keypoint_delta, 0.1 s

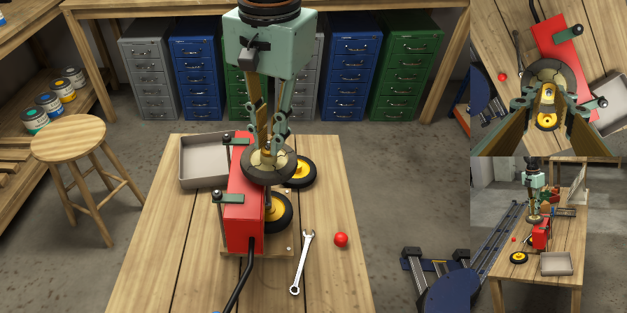R 38 416 487, 0 100 0, -82 0 58, 23. Base. Camera 1453, -4 69 73, 100 7 0

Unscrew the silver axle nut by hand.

R500503500500501500500500500 B500500500
